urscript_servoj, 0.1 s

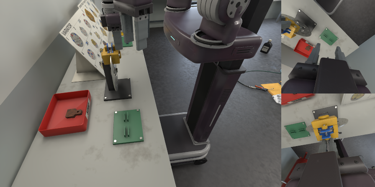R joints -39 34 -4 110 0 40 40, 364 65 1051, -1 0 -100, -1 -100 0, 12. L joints 11 -1 5 131 0 46 -162, 309 241 1137, -1 -1 -100, -49 87 0, 50. Torso joints 785. Base. Camera 330 632 1303, -5 -73 -68, -99 11 -4
servoj([-0.6870, 0.5987, -0.0720, 1.9202, 0.0076, 0.7058, 0.6925]) # right
rq_move(221) # right
servoj([0.2000, -0.0261, 0.0799, 2.2869, 0.0047, 0.8085, -2.8293]) # left
rq_move(118) # left
set_torso([0.785])
set_base([0.000, 0.000, 0.0000])

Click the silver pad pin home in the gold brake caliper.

servoj([-0.6882, 0.5998, -0.0704, 1.9167, 0.0053, 0.7070, 0.6954]) # right
rq_move(255) # right
servoj([0.1989, -0.0226, 0.0800, 2.2837, 0.0045, 0.8090, -2.8280]) # left
set_base([0.000, 0.000, -0.0001])
